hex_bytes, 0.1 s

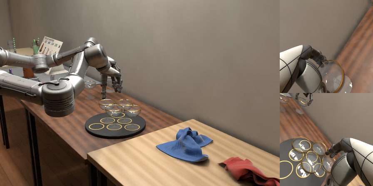R -139 473 1415, 1 100 0, 54 0 84, 100, tips 9 -7 134, 25 109 136, 7 110 136, -11 44 71. L -194 542 1964, 0 100 0, -99 0 -16, 79, tips 11 -4 134, 26 -99 136, 7 -98 135, -11 -46 61. Base. Camera 696, 0 32 95, 100 0 0

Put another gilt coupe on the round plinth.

74574F79A80080080008080080080080080080080080080080080080092C7E87F97FD80B836633800800800800800800800800800800800800800800800
